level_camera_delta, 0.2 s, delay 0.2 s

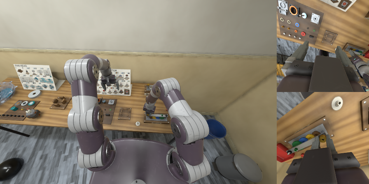R 91 770 388, 0 100 1, -94 0 35, 25. L -216 556 503, 0 100 0, 100 0 9, 94. Base. Camera 861, 0 77 64, 100 0 0

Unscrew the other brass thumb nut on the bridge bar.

R498499498500515501515 L499500499 B500500500
